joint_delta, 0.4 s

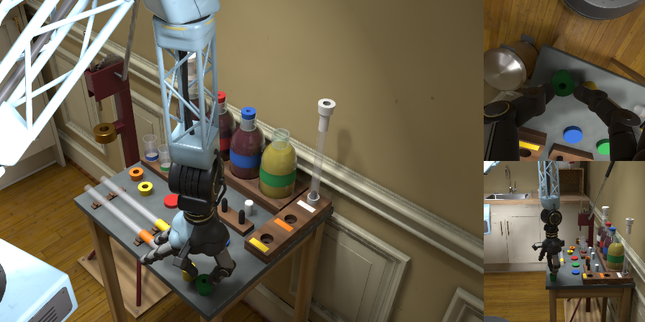R joints 23 42 2 136 -34 2 -83, 456 -153 64, 1 0 -100, -9 100 0, 24, tips 0 -25 176, 30 125 157, 0 23 178, -30 124 157. Torso joints 556. Camera -108 -548 935, 68 37 -63, 49 -87 1

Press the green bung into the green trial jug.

R488515487496500486503501t500500500i500500500m500500500r500500500
